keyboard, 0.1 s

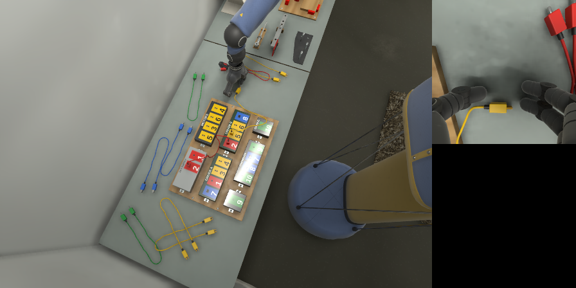R 36 1145 688, -1 100 0, 54 1 84, 54, tips 0 -39 164, 15 37 165, -15 37 165. Base. Camera 2005, -5 95 32, 100 5 0

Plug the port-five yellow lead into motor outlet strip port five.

> r1
